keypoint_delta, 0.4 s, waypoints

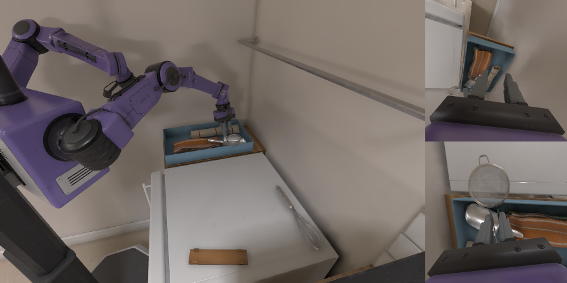R 59 524 839, 14 98 -13, -90 7 -43, 17. L -303 345 789, 20 91 36, -42 -25 87, 36. Base. Camera 644, -1 57 82, 100 2 0

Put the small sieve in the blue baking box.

R494512515495499542525501521 L500500500 B500500500
